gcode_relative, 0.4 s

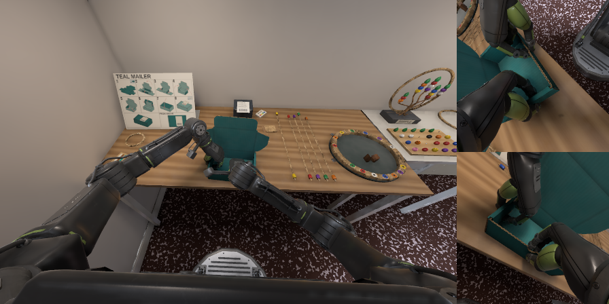R 439 -4 845, 3 6 -100, 100 -1 3, 0, tips 15 39 124, 23 51 124, 5 50 125, -10 43 56, -22 42 51. L 504 96 829, 5 28 -96, 11 95 29, 5, tips 16 -36 123, 22 -55 123, 10 -56 124, -10 -42 62, -21 -39 55. Base. Head 2 50. Camera 99 3 1418, 64 2 -77, 4 -100 0

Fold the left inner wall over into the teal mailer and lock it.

T1 G91 G1 X0.1 Y0.3 Z-0.1
T2 G91 G1 X0.0 Y0.0 Z0.0 A0.0 B0.0 C0.0 S0.0
T2 M100 (ring) 0.0 -1.6 -2.9
T2 M100 (little) -0.4 -0.6 -1.9
